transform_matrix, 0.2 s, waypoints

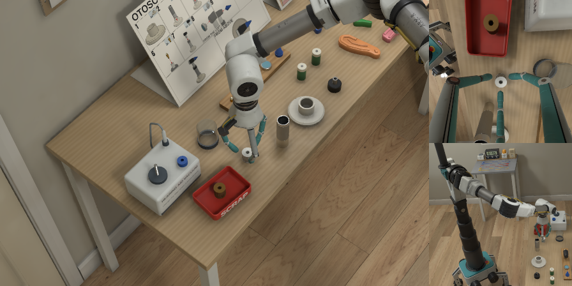R 451 -453 819, 0 0 -100, 37 -93 0, 46, tips 0 -29 199, 25 14 199, -26 15 199. Base. Camera 362 588 2350, 9 -57 -82, -99 -8 -6
matrix: 0.929 0.371 -0.002 0.451 0.371 -0.929 0.004 -0.453 -0.001 -0.005 -1.000 0.819; gripper: 0.046; thumb: 0.000 -0.029 0.199; index: 0.025 0.014 0.199; middle: -0.026 0.015 0.199
base: 0.000 0.000 0.000

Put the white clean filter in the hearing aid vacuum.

matrix: 0.929 0.371 -0.001 0.451 0.371 -0.929 0.004 -0.454 0.001 -0.004 -1.000 0.807; gripper: 0.038; thumb: 0.000 -0.025 0.199; index: 0.022 0.012 0.199; middle: -0.022 0.013 0.199
